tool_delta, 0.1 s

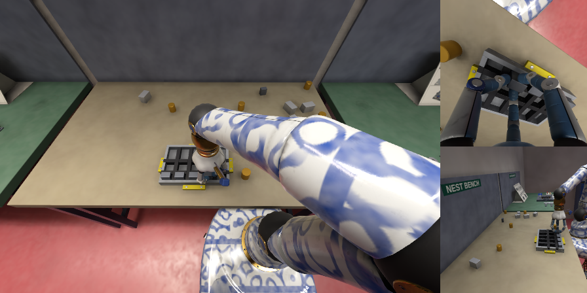R -36 500 238, -3 100 0, -100 -3 1, 17, tips 0 -15 145, 15 8 145, -16 9 146. Base. Head 0 55. Camera 1416, 0 82 57, 100 0 0

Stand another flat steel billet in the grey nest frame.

R500500500500499500485t500503499i485496493m515496493 E499500
